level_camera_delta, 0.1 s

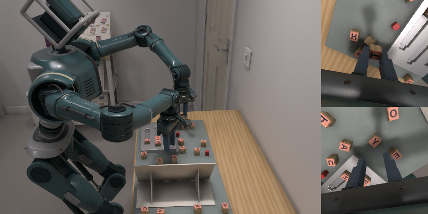R 18 672 921, 0 100 0, -47 0 -88, 35. L 79 665 1138, 1 100 0, -95 1 -30, 21. Base. Camera 751, -1 48 88, 100 3 0

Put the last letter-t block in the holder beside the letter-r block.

R510502475500553500500 L454501466501512501479 B500500500
